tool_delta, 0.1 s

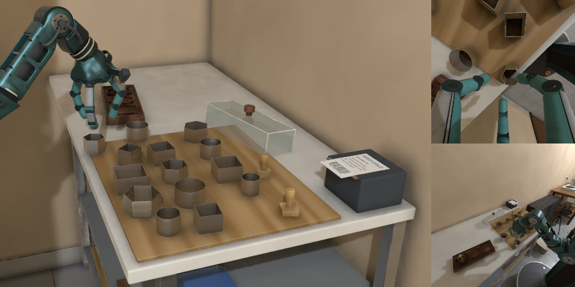R -266 448 1159, 1 100 7, -86 5 -51, 57, tips 0 -37 152, 32 18 152, -32 18 153. Camera 541, 1 40 91, 100 -2 0

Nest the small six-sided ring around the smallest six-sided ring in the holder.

R510514515500501499499t500500500i500500500m500500500
